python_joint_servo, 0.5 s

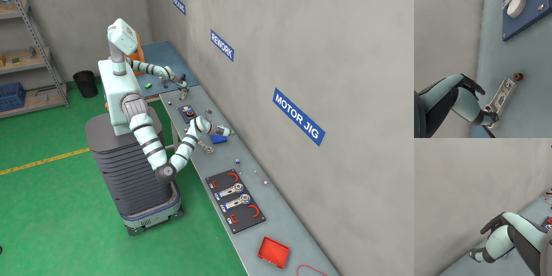R joints 8 56 -9 131 33 -82 145, 490 -332 161, 68 40 -62, 50 -86 0, 23, tips 13 15 104, 13 64 105, 6 36 62. L joints 17 63 -29 121 44 -66 30, 457 309 39, 24 35 -91, -82 57 0, 29, tips 13 -11 104, 13 -68 105, 5 -37 62. Torso joints 253. Base. Camera -24 -1186 1080, 29 65 -70, 91 -41 0
right.servo_j([0.132, 0.982, -0.151, 2.278, 0.580, -1.438, 2.530])
right.gripper.move(0.023)
right.move_thumb(0.013, 0.015, 0.104)
right.move_index(0.013, 0.064, 0.105)
right.move_middle(0.006, 0.036, 0.062)
left.servo_j([0.290, 1.104, -0.510, 2.108, 0.774, -1.159, 0.525])
left.gripper.move(0.029)
left.move_thumb(0.013, -0.011, 0.104)
left.move_index(0.013, -0.068, 0.105)
left.move_middle(0.005, -0.037, 0.062)
torso.move(0.253)
base.move(0.000, 0.000, 0.000)

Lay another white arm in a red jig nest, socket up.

right.move_index(0.013, 0.063, 0.105)
left.servo_j([0.276, 1.071, -0.534, 2.023, 0.714, -1.068, 0.471])
